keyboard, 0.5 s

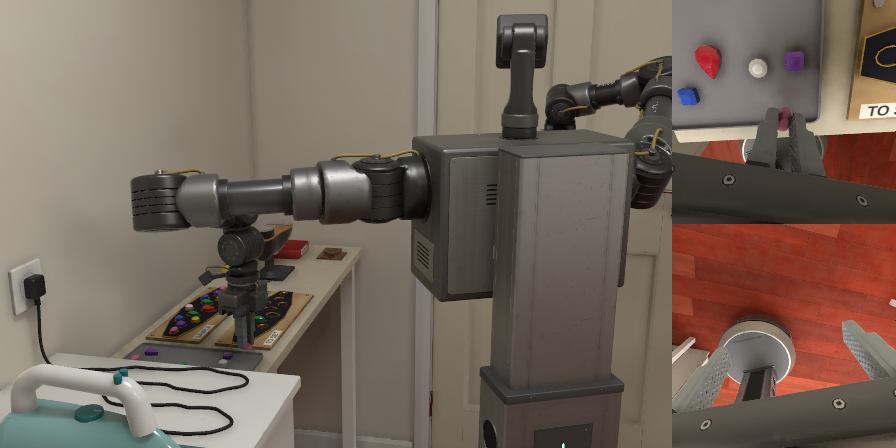R 552 456 1874, 0 100 0, 98 0 19, 110. L -200 625 1481, 0 100 0, 51 0 86, 13. Base. Camera 679, 0 24 97, 100 2 0

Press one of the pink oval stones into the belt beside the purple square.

L> a5 r6 w29 e20 x13
